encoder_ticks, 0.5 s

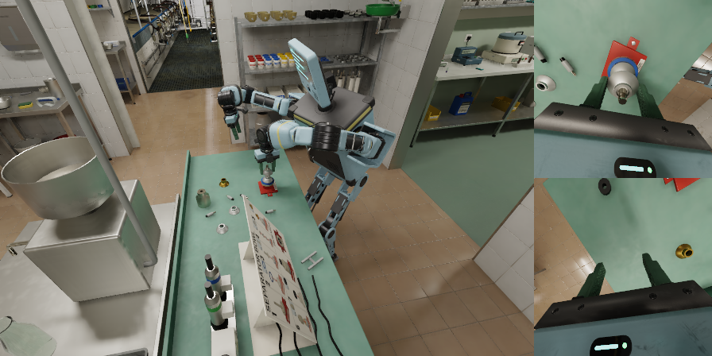R joints 131 66 -84 109 114 -107 90, 417 -330 196, -14 12 -98, 66 75 -1, 66. L joints 143 3 -109 96 -63 71 -22, 424 -51 112, 0 -1 -100, -96 27 0, 52. Torso joints 409. Base. Camera 1015 780 875, -45 -64 -62, -81 59 -2
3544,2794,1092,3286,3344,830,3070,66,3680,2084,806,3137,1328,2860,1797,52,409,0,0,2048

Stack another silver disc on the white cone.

3545,2794,1093,3286,3344,829,3071,66,3657,2072,767,3149,1301,2813,1810,42,408,0,0,2048
